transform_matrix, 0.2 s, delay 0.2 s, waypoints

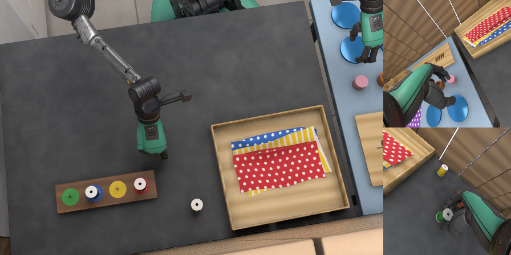R 520 -433 33, 0 0 -100, 94 -35 0, 33, tips 15 22 125, 24 70 126, 6 70 125, -10 40 66, -21 39 59. L 541 173 124, -1 0 -100, -99 17 1, 46, tips 15 -16 124, 24 -77 125, 6 -77 125, -10 -40 66, -21 -39 59. Base. Camera 793 -482 1327, -21 12 -97, 46 89 1
right matrix: 0.345 0.938 -0.002 0.520 0.938 -0.345 0.003 -0.433 0.002 -0.003 -1.000 0.033; gripper: 0.033; thumb: 0.015 0.022 0.125; index: 0.024 0.070 0.126; middle: 0.006 0.070 0.125; ring: -0.010 0.040 0.066; little: -0.021 0.039 0.059
left matrix: -0.169 -0.986 -0.008 0.541 -0.986 0.169 0.002 0.173 0.000 0.008 -1.000 0.124; gripper: 0.046; thumb: 0.015 -0.016 0.124; index: 0.024 -0.077 0.125; middle: 0.006 -0.077 0.125; ring: -0.010 -0.040 0.066; little: -0.021 -0.039 0.059
base: 0.000 0.000 0.000

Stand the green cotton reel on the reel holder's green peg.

right matrix: 0.354 0.935 -0.006 0.520 0.935 -0.354 0.004 -0.433 0.001 -0.007 -1.000 0.033; gripper: 0.012; thumb: 0.015 0.024 0.124; index: 0.024 0.065 0.126; middle: 0.006 0.062 0.125; ring: -0.010 0.041 0.066
left matrix: -0.169 -0.986 -0.008 0.541 -0.986 0.169 0.002 0.173 -0.001 0.008 -1.000 0.124
base: 0.000 0.000 0.001
